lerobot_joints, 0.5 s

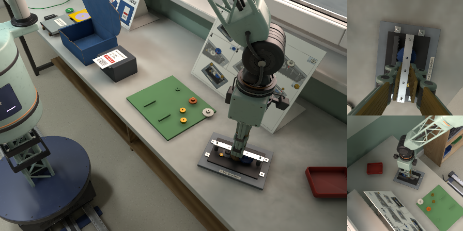R joints -33 56 87 0 37 8, 765 487 67, 0 0 -100, 42 -91 0, 15. Torso joints 159. Camera 1051 0 757, -53 44 -72, 64 77 0
{"j1.pos": -33.5, "j2.pos": 55.8, "j3.pos": 87.3, "j4.pos": 0.3, "j5.pos": 36.9, "j6.pos": 8.3, "grip.pos": 9, "t1.pos": 158.8}

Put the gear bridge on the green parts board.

{"j1.pos": -33.5, "j2.pos": 54.7, "j3.pos": 87.3, "j4.pos": 0.3, "j5.pos": 37.9, "j6.pos": 8.3, "grip.pos": 5, "t1.pos": 158.8}
